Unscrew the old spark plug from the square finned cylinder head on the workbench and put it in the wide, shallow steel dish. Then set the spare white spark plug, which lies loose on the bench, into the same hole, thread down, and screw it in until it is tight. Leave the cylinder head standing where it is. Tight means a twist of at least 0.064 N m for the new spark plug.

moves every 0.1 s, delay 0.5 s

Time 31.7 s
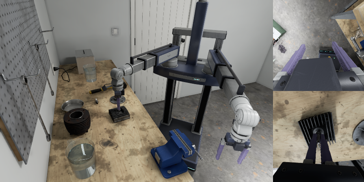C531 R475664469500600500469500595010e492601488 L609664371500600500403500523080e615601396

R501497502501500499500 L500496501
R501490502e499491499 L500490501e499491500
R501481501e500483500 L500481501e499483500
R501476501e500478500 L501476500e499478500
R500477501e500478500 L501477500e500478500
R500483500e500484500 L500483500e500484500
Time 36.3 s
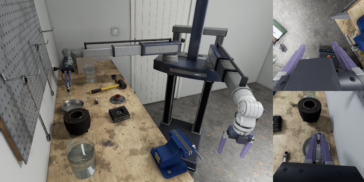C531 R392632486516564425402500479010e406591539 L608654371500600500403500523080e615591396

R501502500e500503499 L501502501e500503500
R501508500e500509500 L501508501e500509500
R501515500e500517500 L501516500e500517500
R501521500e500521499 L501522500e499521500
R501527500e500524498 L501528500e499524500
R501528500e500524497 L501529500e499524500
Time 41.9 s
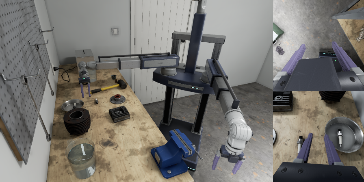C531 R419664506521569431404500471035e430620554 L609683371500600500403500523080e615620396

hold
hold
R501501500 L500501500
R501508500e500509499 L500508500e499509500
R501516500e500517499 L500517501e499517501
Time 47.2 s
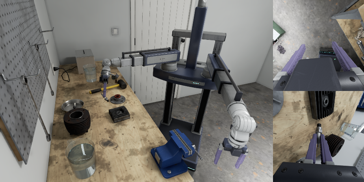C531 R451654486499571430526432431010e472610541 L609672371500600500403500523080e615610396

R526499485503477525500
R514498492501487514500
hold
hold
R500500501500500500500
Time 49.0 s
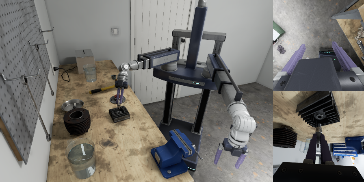C531 R475654469489571430599500485010e502610528 L609673371500600500403500523080e615610396

hold
hold
hold
hold
hold
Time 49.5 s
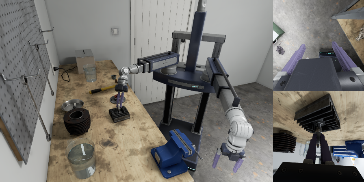C531 R475662469489571430599500485010e502618528 L609681371500600500403500523080e615618396

R500502501 L500502501
R500504501 L500504501
hold
R500500500
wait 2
R500500500500500500524
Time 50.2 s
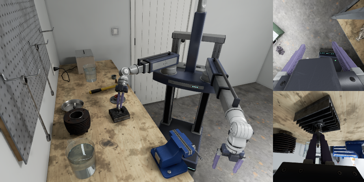C531 R475663469489571430599500484010e502619528 L609681371500600500403500523080e615619396

hold
hold
hold
hold
hold
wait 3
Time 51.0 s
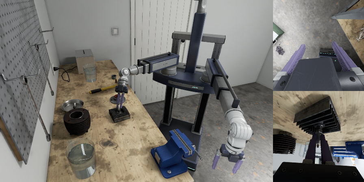C531 R475663469489571430599500485020e502619528 L609682371500600500403500523080e615619396

hold
R500497500 L501497500
R500491500e501492500 L501491500e500492500
R500483500e501484500 L500483500e500484500
R501475501e501479501 L500475500e499479500
R501471501e502477503 L500470501e499477500
R500470501e501477503 L500469501e500477500
R500472500e501477501 L500470500e500477500
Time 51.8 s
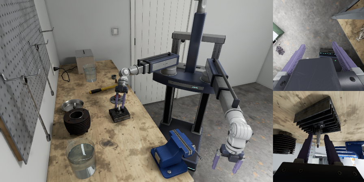C531 R475663469489571430599500485034e502618528 L609681371500600500403500523080e615618396

R500474500e500477500 L500471500e500477500
R501480500e500478497 L501477500e500478500
R501489500e500487498 L501486501e500487500
hold
L500500500
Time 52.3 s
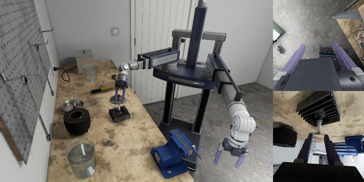C531 R475651469489569429599500484034e502606528 L609670371500600500403500523080e615606396

hold
hold
R500499501
R500502501503495504495
R500508500508486512500
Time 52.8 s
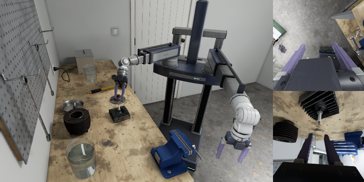C531 R476644469489571430599500485034e502600528 L609663371500600500403500523080e615600396

R500514500513474519500
R501519500517464524500
R501520500519458525500
R501520501520455525500
R500518501520453523500
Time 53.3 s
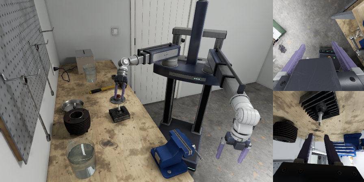C531 R475646469490573433599508493034e502600526 L609663371500600500403500523080e615600396

R500516501519452520500
R500514501518451517500
R501511501518450514500
R501509501518448512500
R500507501518448509500
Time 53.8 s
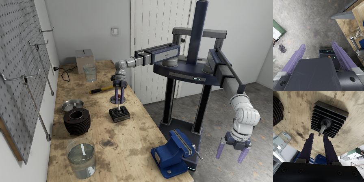C531 R476655469496588452572535559029e497600517 L609663371500600500403500523080e615600396

R500504501516453506500
R500501501513462504500
R501500501509473502500
R500499501504487500500
R500499501501496500500
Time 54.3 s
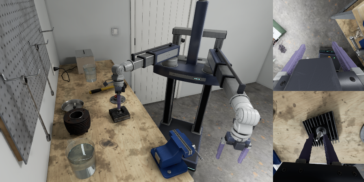C531 R476662469501599486477514596029e493600496 L609663371500600500403500523080e615600396

hold
hold
R501499500500500500471
hold
hold
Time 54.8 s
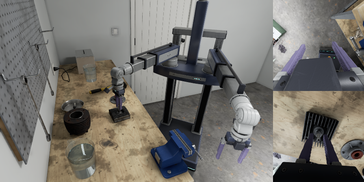C531 R475663469500600500441500580029e492600488 L609663371500600500403500523080e615600396

hold
hold
hold
hold
hold
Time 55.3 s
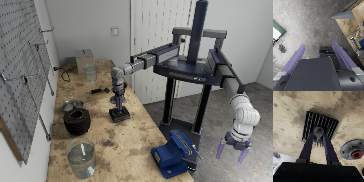C531 R476663469500600500440500580029e492600488 L609663371500600500403500523080e615600396

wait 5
R501501500 L500501501
R501502500 L500502501
hold
hold
hold
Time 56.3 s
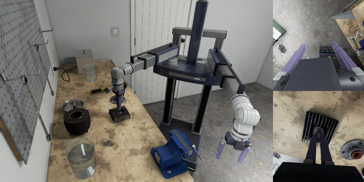C531 R476663469500600500440500580010e492600488 L609663371500600500403500523080e615600396

hold
R500501500500524499500
R500501500500547499500
R500501500500558499500 L499500499
R500501500500559499500
R500500500500559499500
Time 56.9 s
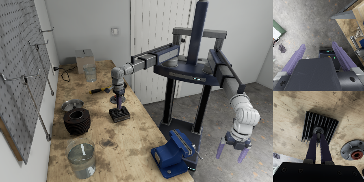C531 R476663469499600500440500580010e492601488 L609663372500600500403500523080e615601396

R500500500500559499500
R501500500500559499500
R501500500500560499500
R501500501500560499500
R501500501500560499500
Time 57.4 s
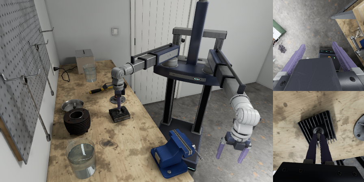C531 R476663469499600499520501598010e492601488 L609663372499600500403500523080e615601396

R501500501500560499500
R501500501500560499500
R501500501500560499500
R501500501500559499500
R501500501500559499500
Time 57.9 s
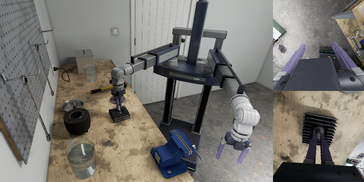C531 R476663469499600500594501533010e492601488 L609663371500600500403500523080e615601396

R501500501500559499500
R501500501500559500500
R502500501500560500500
R502500500500560500500
R502500500500560499500
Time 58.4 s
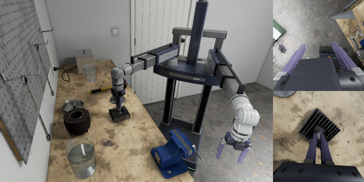C531 R475663469500600500575500434010e492601488 L609663371500600500403500523080e615601396

R502500500499559499500
R502500500499560499500
R501500500500559499500
R501500500500560499500
R501500500500560500500
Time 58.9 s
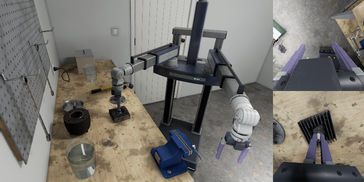C531 R475663469499600500481500402010e492601488 L609663371500600500403500523080e615601396

R501500500500559500500
R501500500500559500500
R501499500500556500500
R501499500499537500500
hold
